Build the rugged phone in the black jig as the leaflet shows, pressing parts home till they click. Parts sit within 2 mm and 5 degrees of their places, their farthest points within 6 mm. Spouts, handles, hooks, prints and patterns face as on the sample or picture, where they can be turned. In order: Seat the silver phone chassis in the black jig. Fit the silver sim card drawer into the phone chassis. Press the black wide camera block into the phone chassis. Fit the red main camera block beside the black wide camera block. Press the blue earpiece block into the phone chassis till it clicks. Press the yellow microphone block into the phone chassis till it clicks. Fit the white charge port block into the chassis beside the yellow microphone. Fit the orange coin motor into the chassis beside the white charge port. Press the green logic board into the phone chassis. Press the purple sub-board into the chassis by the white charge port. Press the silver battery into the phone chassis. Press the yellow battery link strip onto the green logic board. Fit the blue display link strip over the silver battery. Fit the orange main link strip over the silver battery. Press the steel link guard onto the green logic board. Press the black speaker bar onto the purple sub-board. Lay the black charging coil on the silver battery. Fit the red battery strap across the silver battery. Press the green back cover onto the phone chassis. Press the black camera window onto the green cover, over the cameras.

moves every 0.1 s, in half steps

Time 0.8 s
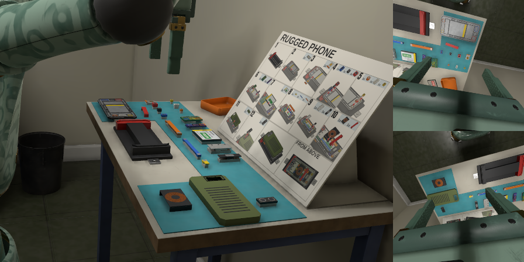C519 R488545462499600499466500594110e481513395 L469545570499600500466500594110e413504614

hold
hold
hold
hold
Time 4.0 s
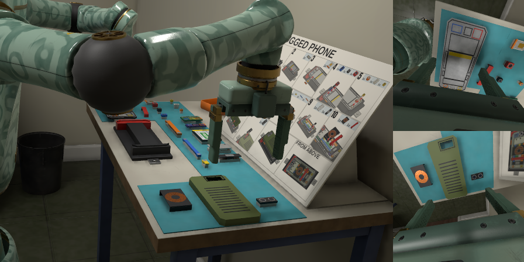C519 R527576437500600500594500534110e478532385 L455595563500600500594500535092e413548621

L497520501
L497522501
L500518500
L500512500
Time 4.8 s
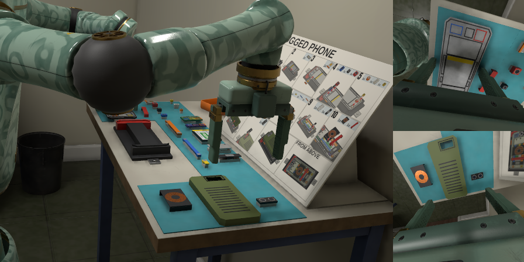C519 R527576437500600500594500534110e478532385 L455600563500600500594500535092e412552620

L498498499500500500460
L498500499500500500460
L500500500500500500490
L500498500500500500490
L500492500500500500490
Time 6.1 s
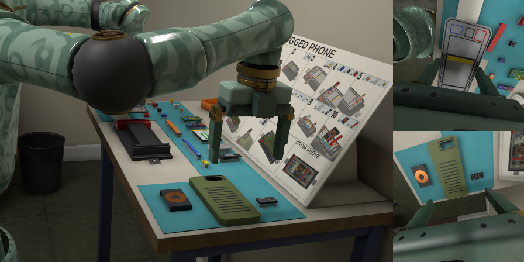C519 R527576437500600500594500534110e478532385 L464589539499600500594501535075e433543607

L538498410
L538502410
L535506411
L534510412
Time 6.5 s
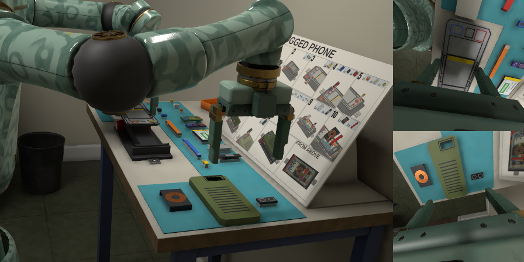C519 R527576437500600500594500534110e478532385 L472590520499600500594501535075e447542590

L533514421e536518424
L523516442
L515514467
L506508485
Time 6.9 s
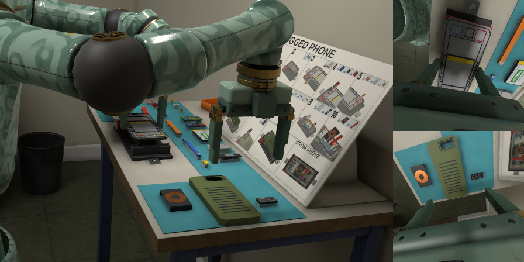C519 R527576437500600500594500534110e478532385 L477593510500600500594500535075e452545577

hold
hold
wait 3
L497498501
hold
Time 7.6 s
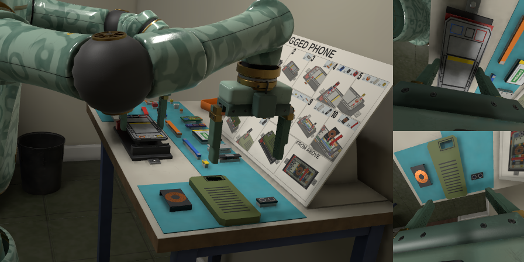C519 R527576437500600500594500534110e478532385 L477593509500600500594500535075e452545577

L498496499
hold
hold
L500506500
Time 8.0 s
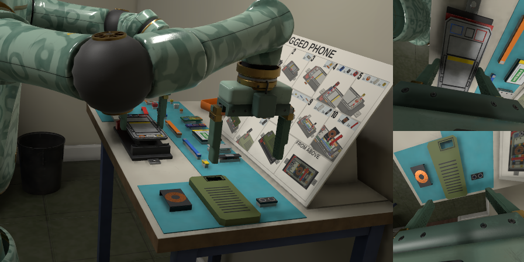C519 R527576437500600500594500534110e478532385 L477593509500600500594500535075e452545577

L500514500
L499514502
L499510502
L498508499
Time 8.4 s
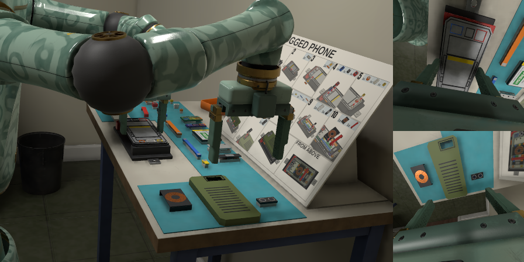C519 R527576437500600500594500534110e478532385 L477595509500600500594500535075e452547577

L498512499
L498516499
L498520499
L497526501
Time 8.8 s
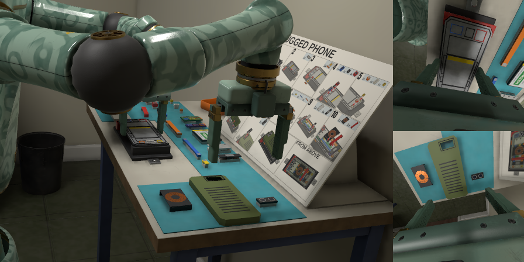C519 R527576437500600500594500534110e478532385 L477596509500600500594500535075e452547577

L500528500
hold
R502500501
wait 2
L497514501
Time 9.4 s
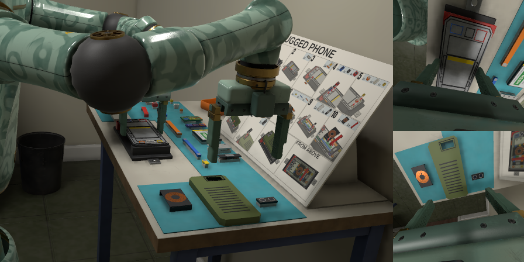C519 R526576437500600500594500534110e478532385 L477596509501600500594500535075e452548577

L498504499502500501510
L498502499502500501507
L498494499
L497482501
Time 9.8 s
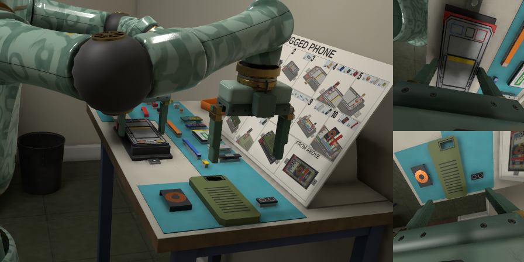C519 R527576437500600500594500534110e478532385 L477596509500600500594500535082e452547577

L498472504500498500500
L498466523500484500500e495476522
L494466548500470500460
L492472577500456500460
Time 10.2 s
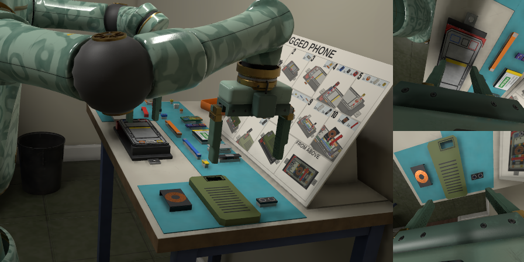C519 R527576437500600500594500534110e478532385 L476589516500600500587499549042e451542581

L490480596500446500483
L491488605500444500500
L490494607500444500500e441488583
L489498609500442500500e437496577
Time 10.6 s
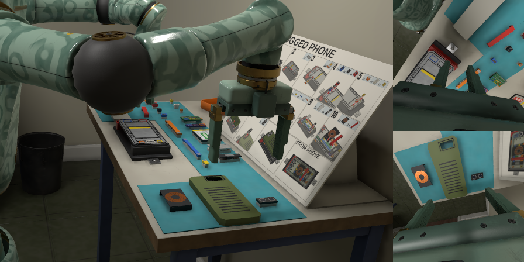C519 R527576437500600500594500534110e478532385 L475587536501600500563499577035e440536600

L489502609499442502500
L492506608499442502500
L490510607502444501500
L490512607502444501500
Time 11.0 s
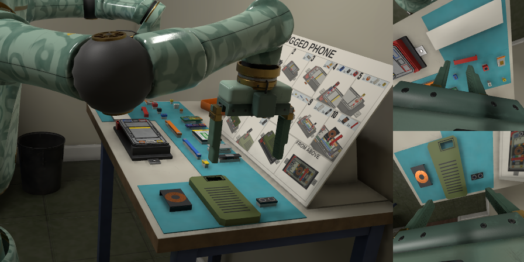C519 R527576437500600500594500534110e478532385 L472589563500600500520500598035e425536614

L491514605502444501500
L490522601500442500500
L492526593500444500500
L492524567502452501500
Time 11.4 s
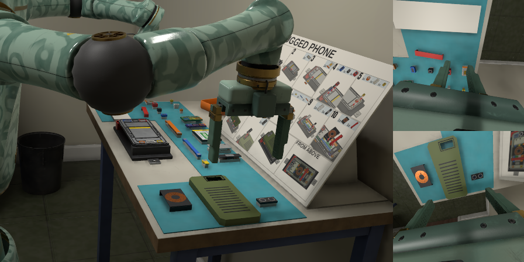C519 R527576437500600500594500534110e478532385 L471593583500600500478500597035e411537622

L496520540502464501500
L497510516501480498500
hold
hold
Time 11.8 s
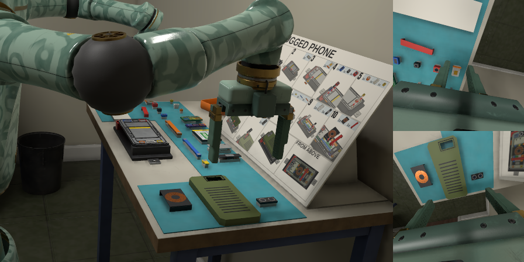C519 R527576437500600500594500534110e478532385 L470595587501600500465500594035e408538624

L501498498500500500500
hold
L500500500
L500508500
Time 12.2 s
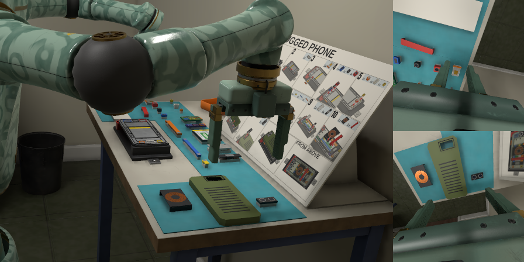C519 R527576437500600500594500534110e478532385 L470596587500600500465500594035e408538624

L501518498
L501520498
L498516499
L497510501
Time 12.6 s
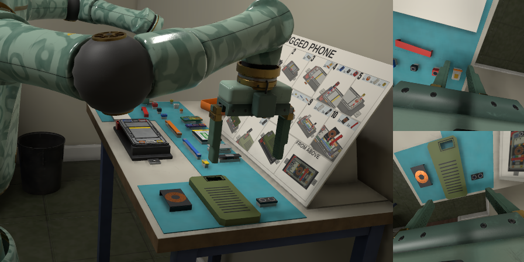C519 R527576437500600500594500534110e478532385 L470600587500600500465500594035e408539624

L497506501
L500502500
hold
L498500499500500500464
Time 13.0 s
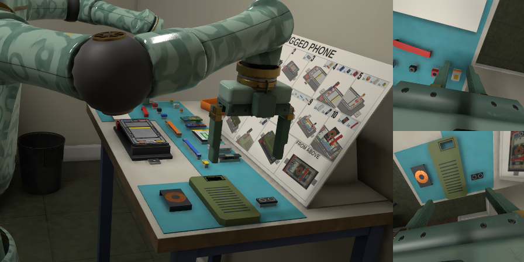C519 R527576437500600500594500534110e478532385 L470600587500600500465500594035e408540624

L498500499
hold
hold
L500496500
L500490500
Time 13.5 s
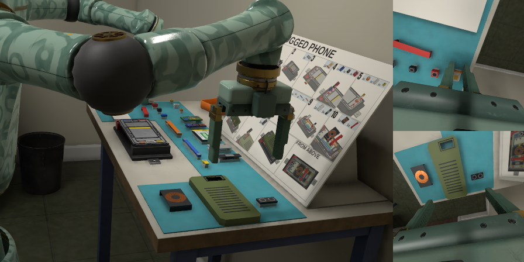C519 R527576437500600500594500534110e478532385 L470600587500600500465500594019e408540624

L497480497
L494468480
L491458461
L486458433
